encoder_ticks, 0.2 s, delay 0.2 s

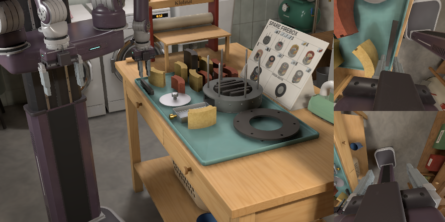R joints -13 9 19 128 0 24 13, 325 -125 304, 0 0 -100, 0 -100 0, 94. L joints 123 42 42 104 0 -8 -138, -84 411 82, 0 0 -100, -26 -96 0, 24. Torso joints 917. Base. Camera 1468 -545 792, -74 51 -45, 58 81 -4
1896,2155,2262,3501,2047,2322,2201,94,3447,2531,2523,3231,2044,1955,479,24,917,0,0,2048

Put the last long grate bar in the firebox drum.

1896,2155,2262,3501,2047,2322,2201,94,3391,2536,2553,3247,2046,1905,532,24,917,0,0,2048
